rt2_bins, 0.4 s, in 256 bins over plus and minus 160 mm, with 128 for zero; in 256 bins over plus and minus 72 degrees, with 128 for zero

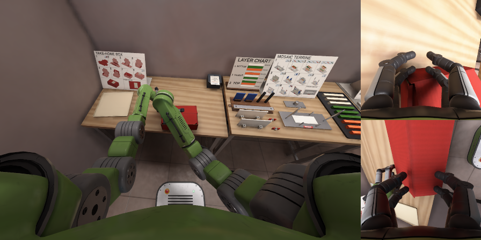R 528 72 172, 36 0 -93, -93 -1 -36, 57, tips 18 -36 147, 18 36 146, -18 37 146, -18 -36 147. L 711 102 65, 34 -44 -83, 0 -89 46, 21, tips 19 19 147, 18 -19 147, -18 -19 146, -18 19 147. Base. Head 0 57. Camera 103 1 786, 54 0 -84, 0 -100 0

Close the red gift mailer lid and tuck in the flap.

0 142 128 108 128 126 128 142 128 128 128 128 127 129 128 128 128 128 128 128 128 128 128 128 128 128 211 128 128 128 128 128 128 128 128 128 128 128 128 128 128 128 128 128
